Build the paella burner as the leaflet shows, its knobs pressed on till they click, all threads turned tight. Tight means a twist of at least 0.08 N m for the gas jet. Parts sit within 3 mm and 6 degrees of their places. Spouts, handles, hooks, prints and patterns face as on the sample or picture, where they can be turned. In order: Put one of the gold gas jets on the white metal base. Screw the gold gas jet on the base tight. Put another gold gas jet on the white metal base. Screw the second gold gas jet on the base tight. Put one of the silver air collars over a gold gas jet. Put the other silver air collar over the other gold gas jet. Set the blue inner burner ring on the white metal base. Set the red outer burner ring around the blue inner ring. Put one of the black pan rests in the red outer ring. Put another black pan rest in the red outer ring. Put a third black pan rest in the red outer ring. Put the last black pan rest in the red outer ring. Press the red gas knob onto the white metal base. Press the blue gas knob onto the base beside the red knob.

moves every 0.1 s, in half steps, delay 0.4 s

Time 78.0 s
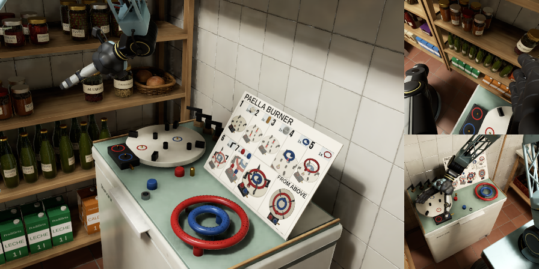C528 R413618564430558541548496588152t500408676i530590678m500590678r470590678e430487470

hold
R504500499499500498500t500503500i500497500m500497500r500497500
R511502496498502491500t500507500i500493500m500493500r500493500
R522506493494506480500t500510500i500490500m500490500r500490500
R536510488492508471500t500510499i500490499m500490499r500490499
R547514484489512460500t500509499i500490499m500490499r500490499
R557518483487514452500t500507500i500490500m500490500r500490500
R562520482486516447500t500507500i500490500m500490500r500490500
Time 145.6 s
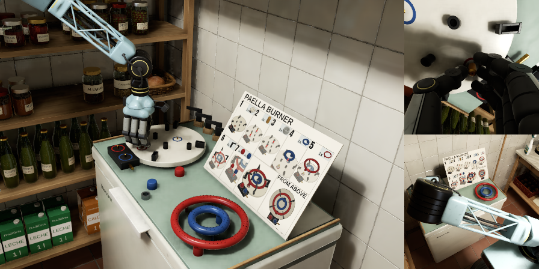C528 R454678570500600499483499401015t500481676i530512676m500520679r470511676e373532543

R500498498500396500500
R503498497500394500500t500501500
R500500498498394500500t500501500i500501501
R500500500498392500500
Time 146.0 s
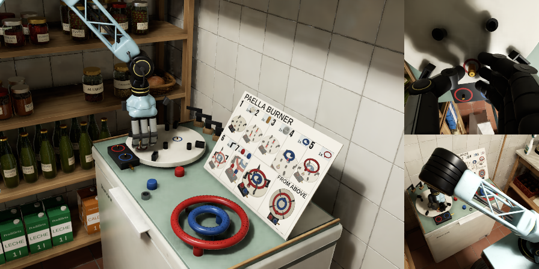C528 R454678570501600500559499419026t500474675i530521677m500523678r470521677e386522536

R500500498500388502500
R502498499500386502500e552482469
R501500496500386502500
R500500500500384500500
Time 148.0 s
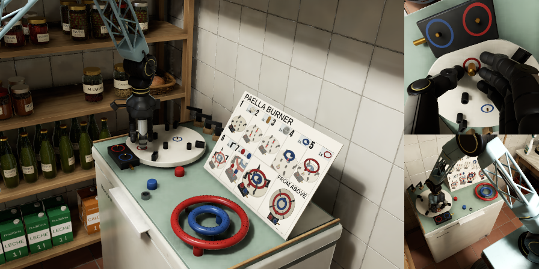C528 R455678569500600501480499598023t500476676i530521678m500522678r470522678e422512514

R500500498500594500500m500501500
R500500500500612500500t500504499i500498499m500496499r500499499
R498498500500620500500t500509495i500495497m500491497r500497497
R498500500500620500500t500516492i500492496m500488496r500493496
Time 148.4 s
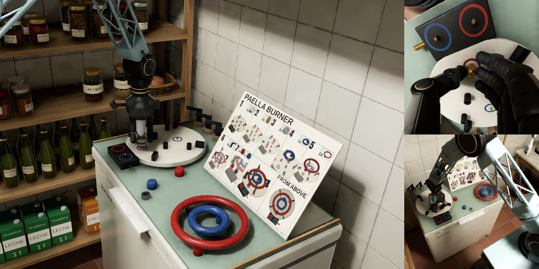C528 R455678569500600501501499600014t500481676i530514678m500518678r470516678e419512515

R498500500500620500500
R500498500500620500500t500515494i500495499m500487496r500495499
R500498500500618500500
R502498500500616500500i500498500m500486496
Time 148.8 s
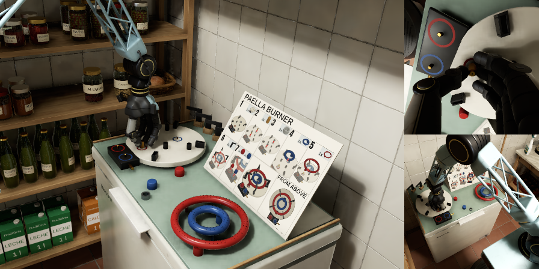C528 R454678569500600500572500569010t500484675i530509676m500518678r470511676e408513522

R502498500500612500500i500498500r500499500
R502498499500610500500t500513494i500499500
R502498499500608500500t500511496i500501501m500487496r500501501e445524532
R500498498500606500500t500510496i500502501m500489497r500502501
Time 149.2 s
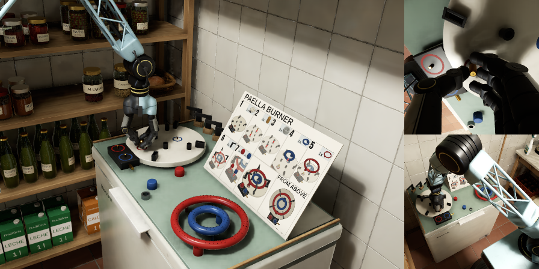C528 R454678569500600500600500494010t500485675i530504675m500518679r470506675e397516529

R500500498500604500500t500508497i500503501m500490497r500503501
R500500498500602500500t500506497i500503501m500491497r500503501
R502500499500600500500t500505498i500503501m500492497r500503501
R504498499500600500500t500504498m500492497
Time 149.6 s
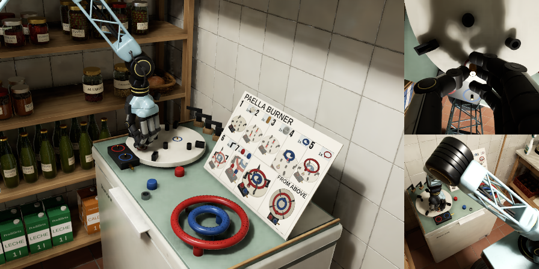C528 R454678570500600500569500427010t500484675i530504675m500518679r470507675e387521535

R502500499500600500500t500505498e448542529
R500500498500598500500t500506498m500491497
R500500498498590500500t500509497i500499500m500491497r500499500
R503500497500566500500t500510496m500490497e474524514
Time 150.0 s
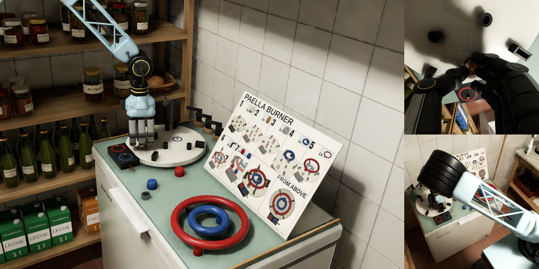C528 R454678570500600500506500400011t500483675i530508676m500518679r470510676e379526539

R505500495500532500500m500491497
R503500495
Rt500508497
Rt500506497i500501500m500492497r500501500
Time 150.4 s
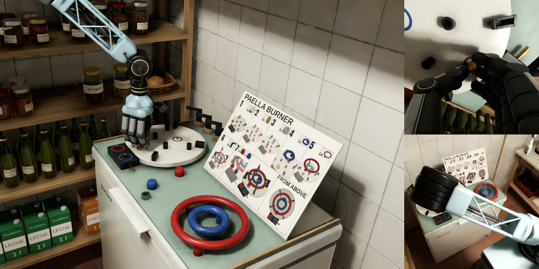C528 R454678570500600500448500414010t500484675i530507676m500517679r470510676e371533544

Rt500504498m500494498
Rt500501500i500501500m500498500r500501500
Rt500501500m500501500
Rt500500499
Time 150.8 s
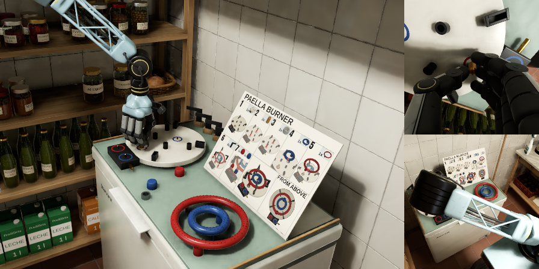C528 R454678570500600500445500417010t500483675i530507676m500517679r470510676e370534544

Rt500500499i500501500m500501499r500501500
Rt500499500i500502500m500501500r500502500
Rt500497500i500504500m500503500r500504500
Rt500493500i500510501m500506500r500509501
Rt500490499i500514501m500507499r500511501
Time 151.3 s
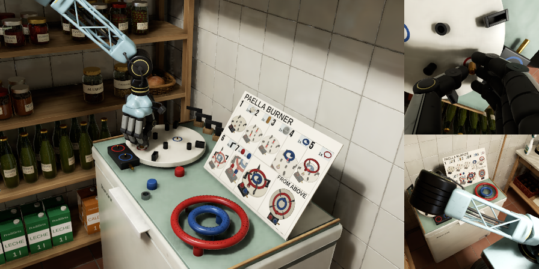C528 R454678570500600500445500417013t500482676i530508676m500518679r470510676e370534544

Rt500493500m500504499r500509501
Rt500497500i500507501m500501500r500506501
Rt500500501
hold
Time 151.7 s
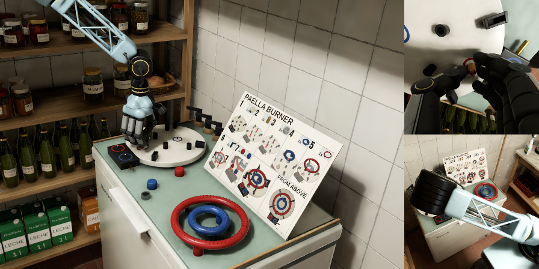C528 R455678570500600500445500416024t500476675i530517677m500523678r470518677e371534544

hold
Ri500501500
hold
hold
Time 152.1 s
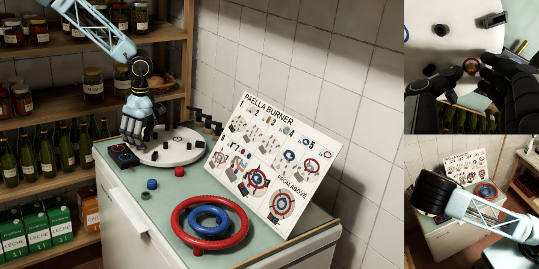C528 R454678570500600500445500416028t500473676i530524678m500525678r470524678e371534544

Rt500503500i500498500m500497500r500498500
R500500500500496500500t500504499i500499500m500498500
R500500500500470500500t500510497i500495499m500495499r500495499
R500500500500440500500t500502500i500499500m500499500r500499500
R500498498500418500500t500499501
R500498498500408500500
R499500498498404500500e531474483
R500500498500400500500
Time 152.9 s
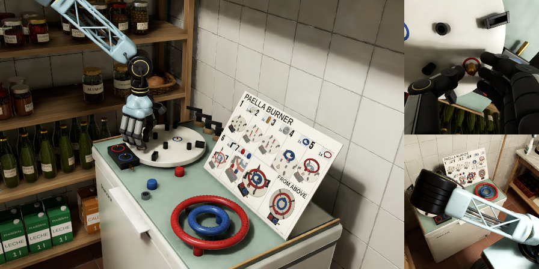C528 R454678570500600500457500410019t500479675i530522678m500521678r470521678e373532543

R500500500500400500500t500499500
R502498499500398500500e538472476
R500498498500398500500
R498498500500396500500
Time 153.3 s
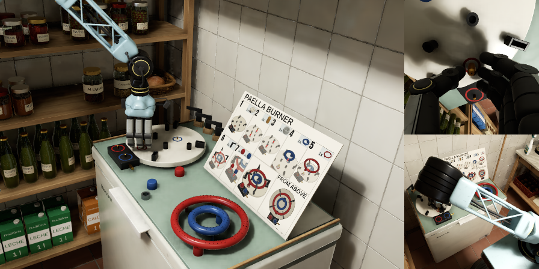C528 R454678569500600499518499402021t500477676i530522678m500521678r470521678e379526539

R500498498500398500500
R500500498500408500500
R500500498500426500500
R500500500500458500500
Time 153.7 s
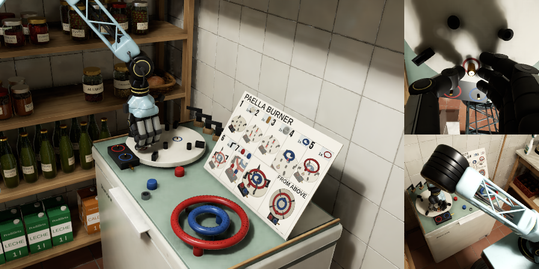C528 R454678570500600500578500438022t500476676i530522678m500521678r470522678e388520534

hold
hold
hold
Rt500501500m500499500
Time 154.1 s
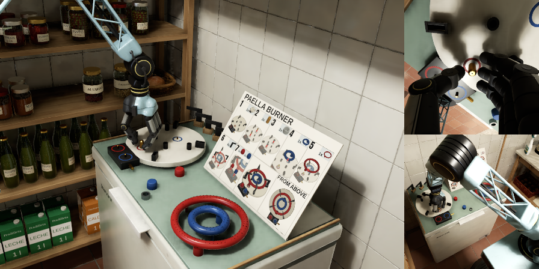C528 R454678569501600500600499494022t500476676i530522678m500521678r470522678e395517530

Rt500505500i500496500m500495500r500496500
Rt500506500r500495500
Rt500506500i500496500m500495500
Rt500505500i500496500m500499500r500495500
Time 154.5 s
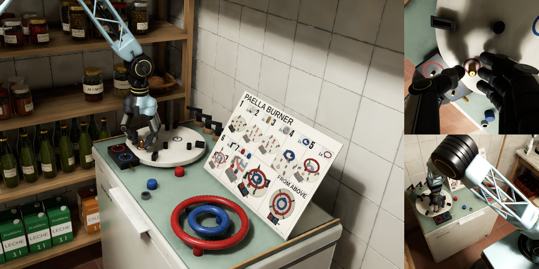C528 R454678569501600500600499494022t500476676i530522678m500521678r470522678e395517530

Rt500501499i500496500
Rt500502499i500500499m500497499r500500499
Rt500510496i500497499m500492498r500497499
Rt500517493i500494497m500489496r500494497
